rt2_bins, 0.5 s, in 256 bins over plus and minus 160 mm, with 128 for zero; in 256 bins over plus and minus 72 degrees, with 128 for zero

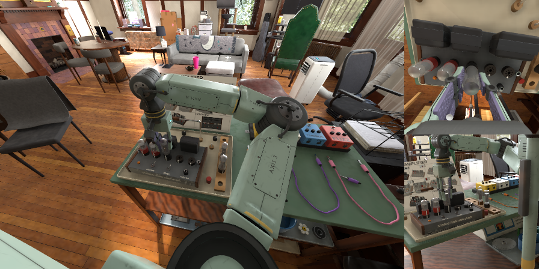R 525 282 139, 0 1 -100, 22 -97 0, 29. Base. Camera 234 26 536, 69 23 -69, 32 -95 0

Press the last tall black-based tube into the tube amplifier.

0 128 128 130 128 128 128 173 128 128 128
